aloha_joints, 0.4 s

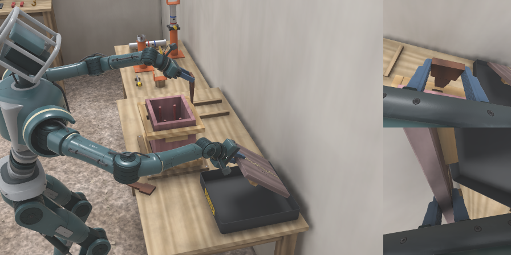R joints 79 61 -86 67 -96 29 105, 683 -469 237, 81 5 -59, -59 16 -79, 18. L joints 88 3 -67 63 40 -67 -134, 696 -49 407, 80 -22 -56, -25 -97 3, 53. Torso joints 374. Base. Camera -113 -1485 1241, 41 72 -56, 87 -50 0
[1.538, 0.052, -1.166, 1.104, 0.695, -1.168, -2.347, 0.48, 1.381, 1.060, -1.500, 1.161, -1.676, 0.507, 1.838, 0.16, 0.374, 0.000, 0.000, 0.000]

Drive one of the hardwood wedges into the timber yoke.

[1.530, 0.053, -1.179, 1.122, 0.683, -1.156, -2.355, 0.39, 1.380, 1.069, -1.502, 1.176, -1.696, 0.488, 1.856, 0.00, 0.374, 0.000, 0.000, 0.000]
